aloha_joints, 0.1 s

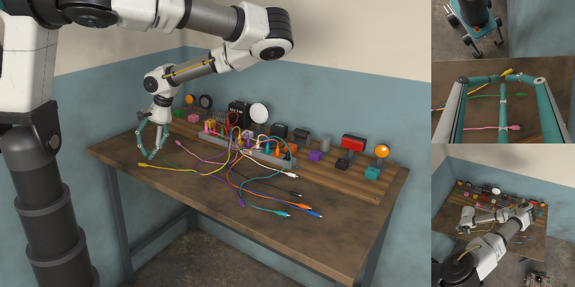R joints 65 60 -109 128 57 -51 47, 375 -141 50, 0 31 -95, 88 45 15, 12, tips 0 -14 198, 11 6 198, -10 6 197. Torso joints 496. Base. Camera -589 -516 608, 88 13 -46, 14 -99 -1
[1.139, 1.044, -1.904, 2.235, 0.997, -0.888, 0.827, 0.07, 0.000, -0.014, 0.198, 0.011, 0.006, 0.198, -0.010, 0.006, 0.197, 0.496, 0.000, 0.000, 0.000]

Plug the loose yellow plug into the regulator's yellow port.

[1.055, 1.010, -1.885, 2.211, 0.868, -0.854, 1.002, 0.00, 0.000, -0.003, 0.195, -0.003, -0.002, 0.192, 0.003, -0.002, 0.192, 0.496, 0.000, 0.000, 0.000]
